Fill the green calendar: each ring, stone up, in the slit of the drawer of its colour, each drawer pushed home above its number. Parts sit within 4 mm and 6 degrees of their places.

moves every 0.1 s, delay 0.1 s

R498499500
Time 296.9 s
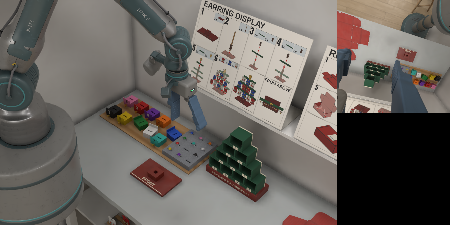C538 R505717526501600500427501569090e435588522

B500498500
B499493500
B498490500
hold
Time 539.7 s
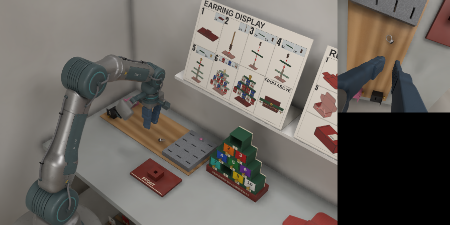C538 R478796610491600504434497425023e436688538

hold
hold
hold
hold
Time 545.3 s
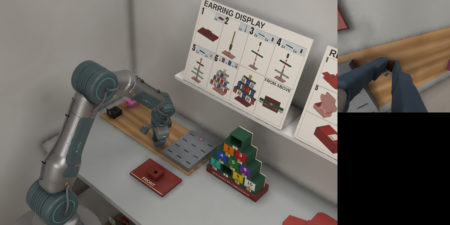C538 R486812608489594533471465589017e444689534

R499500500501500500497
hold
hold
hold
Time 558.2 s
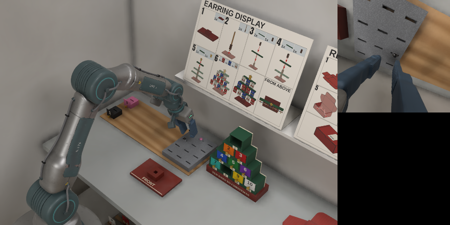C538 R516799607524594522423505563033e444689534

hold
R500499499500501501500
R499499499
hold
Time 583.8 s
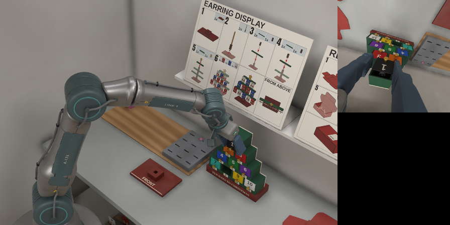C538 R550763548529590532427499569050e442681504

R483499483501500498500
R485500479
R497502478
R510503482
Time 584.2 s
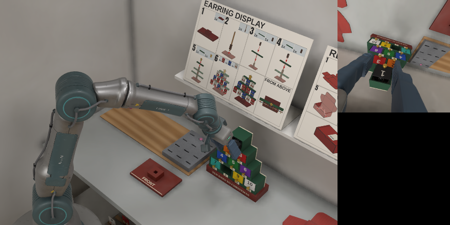C538 R545763542531589533427500569050e435679501

R516502494
R514500505
R510498510
R508499510
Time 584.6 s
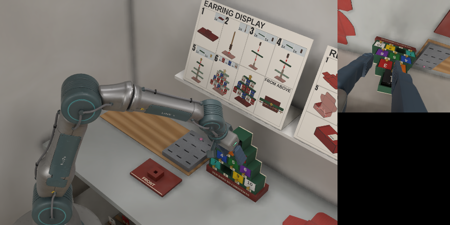C538 R550764538531589533427500569050e440680501

R507499509
R506499507
R503499505
hold
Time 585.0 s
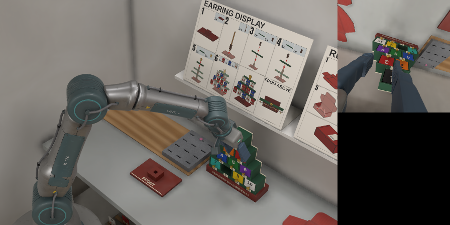C538 R553764542530589533427500569050e444681502

hold
hold
R491497493500500499483
R480497486
R466502490500500500500
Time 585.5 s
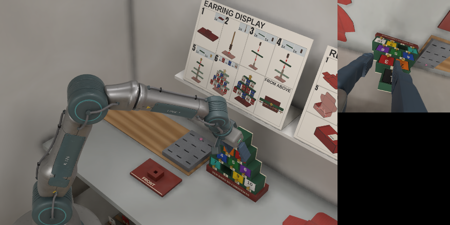C538 R553764541531589533427500569049e443681502

R459509504
R459517523
R464520535
R467522540499500501500
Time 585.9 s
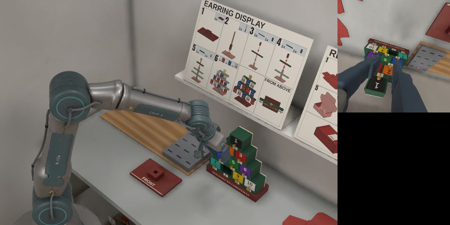C538 R538768542531589533427500569033e431677501

R468522541
R468521540
R468521541
R471521542
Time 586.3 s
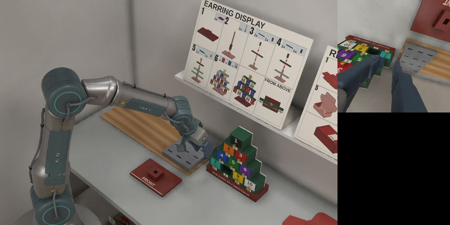C538 R524778561531590532427501569033e427677505

R477522545
R489521547
R502519549500499501500
R514517549
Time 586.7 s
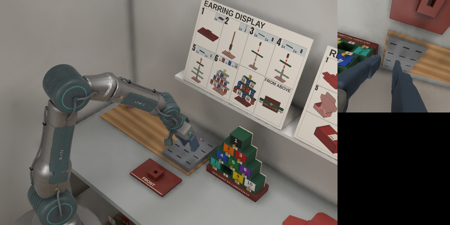C538 R516787577531590532427501569033e430678511

R521516547
R523514542
R522513537
R519512529
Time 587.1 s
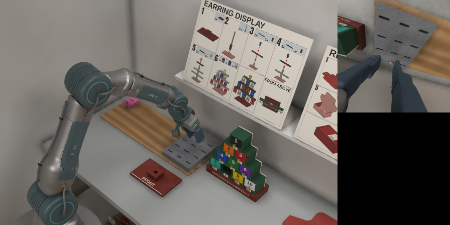C538 R523794596530590531427500568033e442685524

R516512521
R512508513
R508506508
R504502504
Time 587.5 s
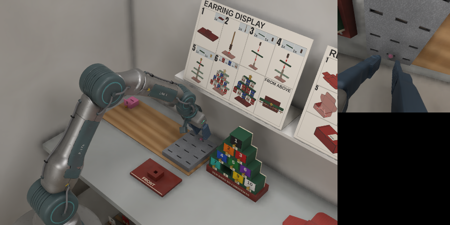C538 R530799606529590532427500568033e450691532

hold
hold
hold
hold
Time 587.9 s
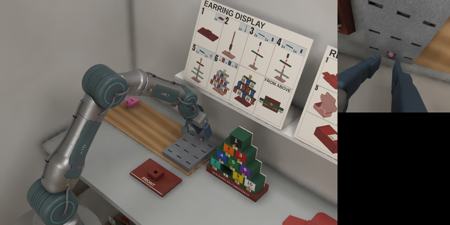C538 R531800607530590532427500568033e451692533

hold
R500499499
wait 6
R501505500
R503511501499501500500
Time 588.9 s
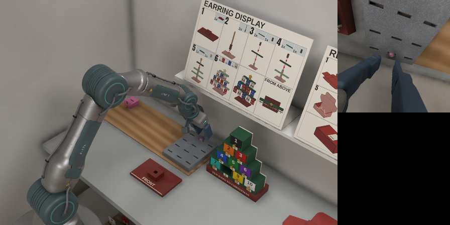C538 R532800607530590532427500568033e451692533

R503512500
R502508500
R502503497499501498500
R503500495497502496500
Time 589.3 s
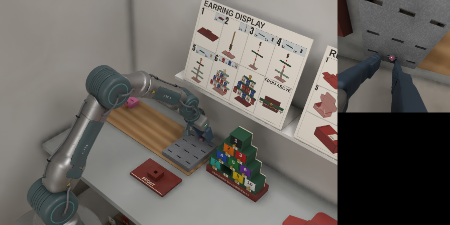C538 R533805607530590531427501569033e453695535

R503498494495503495500
R504496494494504494500
R507495493
R507494493500500499500
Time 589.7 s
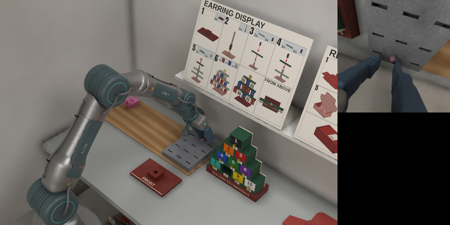C538 R535804605538590523431511572033e452694536

R506496493
R503498495
R500498499501500501500
R498497501501499502500
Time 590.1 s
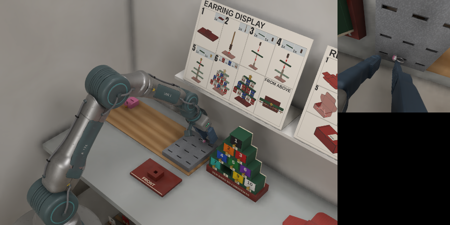C538 R537803603537590524431510571033e452694535

R494497504503498503500
R491497506505497505500
R488497506506496505500
R488497504505496505500
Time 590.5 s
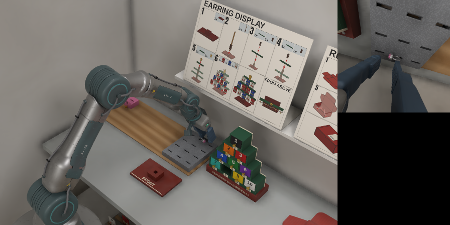C538 R535803605531590530428502569033e453694534

R490500501505497505500
R495503499504497505500
R498505498503498503500
R499505499
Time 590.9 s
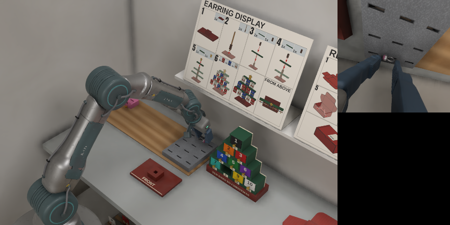C538 R532804606524590536425493566033e453694532

R499503499
hold
hold
hold
R499499499501499501500
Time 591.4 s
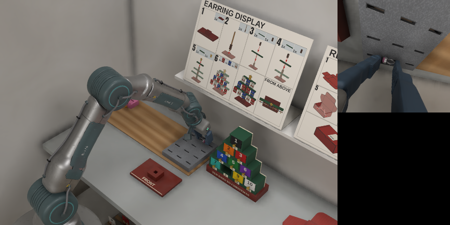C538 R532805606523590537425493566033e454694532

R499499499502499502500
hold
R499499499
hold
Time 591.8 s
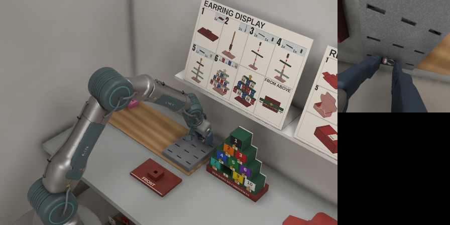C538 R532805605521590539425490565033e455694532

hold
R499499500500500500492
hold
hold
R499499500500500500494
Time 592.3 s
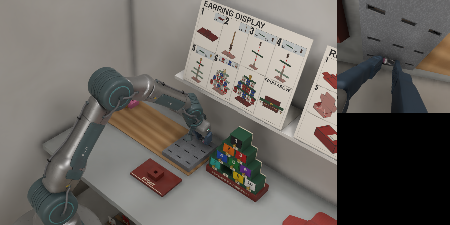C538 R532805605521590539425490565028e455694532

R498496499
R498492498
R493484495500499499500
R486475491499497498500
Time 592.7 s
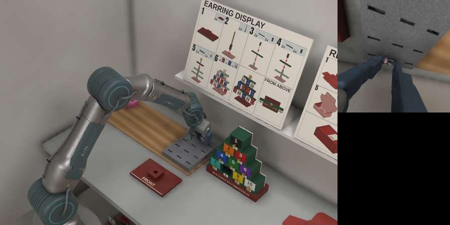C538 R531803605521590539424490565028e454694531

R477473495497489496500
R470478507493478492500
R468489519490469489500
R468495526489466488500
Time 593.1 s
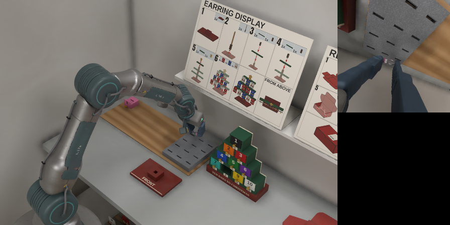C538 R522795605521590538412501548028e447688527

R469499527489465488500
R469499528490465489500
R469500527489464490500
R469500527489464491500
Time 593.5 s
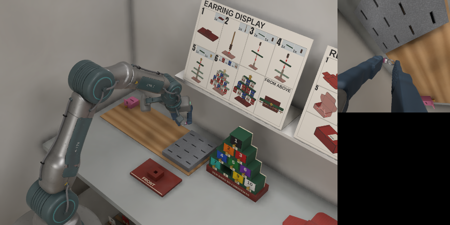C538 R509794616519592533402521498028e442688532

R470500527489464491500
R470499527489464492500
R469499527489464493500
R469499527489464494500
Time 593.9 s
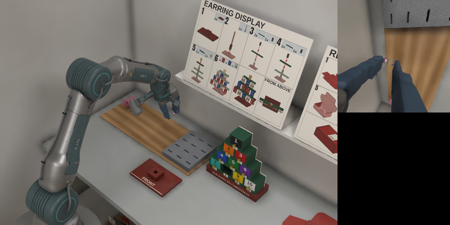C538 R495795629515596525424528441028e438691541

R469500527490464495500
R470500526490463496500
R470500526490463497500
R470499526490462498500
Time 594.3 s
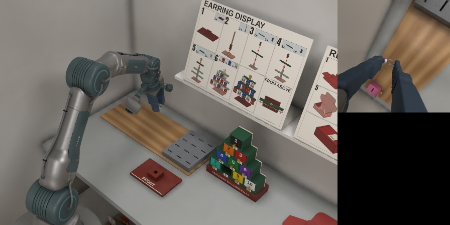C538 R484795639511598518460521411028e436694548

R469499526490462499500
R470499526491462501500
R470499526492462502500
R470500526492462503500
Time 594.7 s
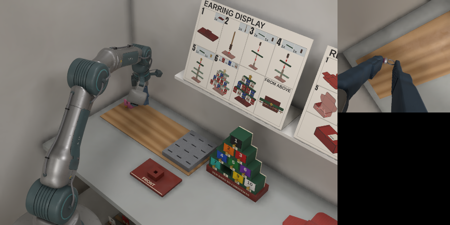C538 R472795650504600508512507401028e434702559

R470500525493463503500
R473500524493466504500
R477503520495470505500
R483509517496476505500
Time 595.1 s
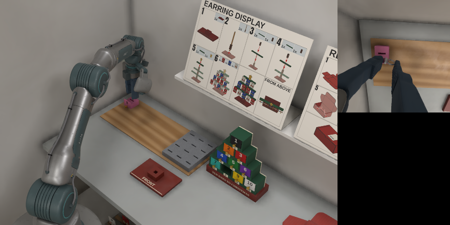C538 R460796660499600497559498419028e432713571

R490512512498484503500
R496512507499492502500
R499508502
hold
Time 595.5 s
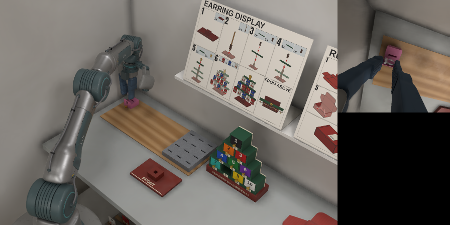C538 R456801665495600493574499433028e432724579

hold
hold
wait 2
R501498498
hold
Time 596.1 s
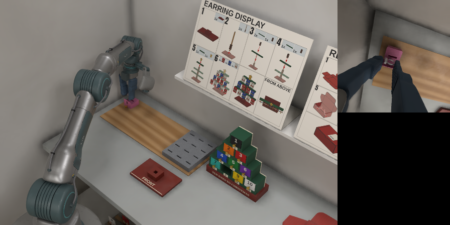C538 R456801665495600493574499432028e432725579

hold
hold
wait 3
R500501500495499497500
R501504501490498496500
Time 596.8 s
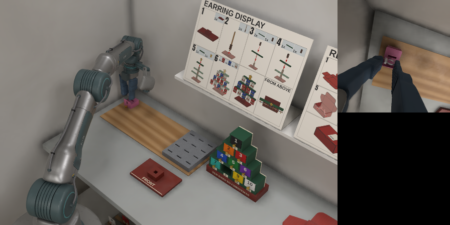C538 R457801665496600493574498432028e432725579

R500507501491498496500
R501507498
R500504497
R500504497
